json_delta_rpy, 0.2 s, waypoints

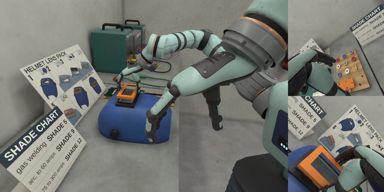R 526 -397 178, 3 0 -100, 93 -36 2, 61, tips 13 2 105, 17 75 105, 3 76 105. L 496 53 337, 0 0 -100, -100 0 0, 81, tips 13 10 103, 18 -89 104, 3 -90 105. Base. Camera 598 237 497, -18 -86 -48, -98 19 3

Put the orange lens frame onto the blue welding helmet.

{"right": {"position": {"x": 0.4, "y": 5.1, "z": -12.6}, "rotation": {"roll": -2.7, "pitch": -1.1, "yaw": 0.1}, "grip": 0.58, "thumb": {"thumb_x": 0.9, "thumb_y": 17.1, "thumb_z": -0.4}, "index": {"index_x": 0.3, "index_y": -11.6, "index_z": -0.2}, "middle": {"middle_x": 0.1, "middle_y": -4.8, "middle_z": -0.3}}, "left": {"position": {"x": 0.1, "y": 0.7, "z": -0.1}, "rotation": {"roll": -0.1, "pitch": -0.1, "yaw": 0.0}}, "base": {"forward": -0.1, "left": 0.1, "turn_left": 0.0}}
